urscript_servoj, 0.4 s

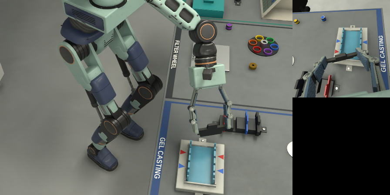R joints 54 54 52 100 79 -47 96, 640 -274 911, 44 -43 -79, -70 -72 0, 87. Torso joints 353. Base. Camera 914 -1009 1850, -39 56 -73, 82 57 0
servoj([0.9467, 0.9496, 0.9137, 1.7384, 1.3724, -0.8257, 1.6834])
rq_move(94)
set_torso([0.353])
set_base([0.000, 0.000, 0.0000])

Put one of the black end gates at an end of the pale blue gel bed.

servoj([0.8560, 0.9886, 0.8654, 1.6186, 1.4569, -0.9910, 1.8392])
rq_move(105)
set_base([0.000, 0.000, 0.0001])
